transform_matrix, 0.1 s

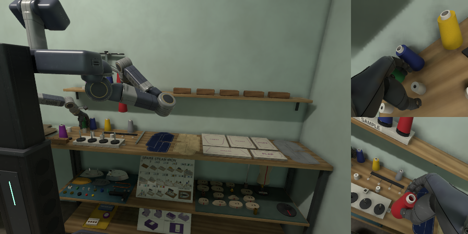R 399 -172 327, 0 25 -97, 100 0 0, 31, tips 16 22 124, 23 68 125, 6 69 125, -11 43 56, -22 42 51. L 599 245 57, 1 -1 -100, -100 -2 -1, 66, tips 15 -6 125, 24 -87 126, 6 -88 126, -10 -40 66, -21 -39 60. Base. Camera -632 -634 522, 96 12 -27, 14 -99 3
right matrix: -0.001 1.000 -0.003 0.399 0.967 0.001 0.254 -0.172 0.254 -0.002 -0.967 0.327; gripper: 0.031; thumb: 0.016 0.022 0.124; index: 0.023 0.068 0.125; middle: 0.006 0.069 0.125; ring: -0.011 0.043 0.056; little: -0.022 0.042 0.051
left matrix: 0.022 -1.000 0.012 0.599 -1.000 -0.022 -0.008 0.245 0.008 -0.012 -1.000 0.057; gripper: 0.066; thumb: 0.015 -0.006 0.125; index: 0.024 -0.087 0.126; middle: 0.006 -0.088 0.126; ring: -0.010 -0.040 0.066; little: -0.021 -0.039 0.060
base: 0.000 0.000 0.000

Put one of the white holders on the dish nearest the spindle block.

right matrix: -0.001 1.000 -0.003 0.399 0.967 0.001 0.255 -0.172 0.255 -0.003 -0.967 0.328; gripper: 0.016; thumb: 0.019 0.056 0.112; index: 0.022 0.051 0.120; middle: 0.005 0.052 0.118; little: -0.021 0.041 0.051
left matrix: 0.030 -0.999 0.020 0.599 -1.000 -0.031 -0.007 0.246 0.007 -0.019 -1.000 0.043; gripper: 0.059; thumb: 0.015 -0.010 0.125; index: 0.024 -0.084 0.126; middle: 0.006 -0.083 0.126; ring: -0.010 -0.041 0.066
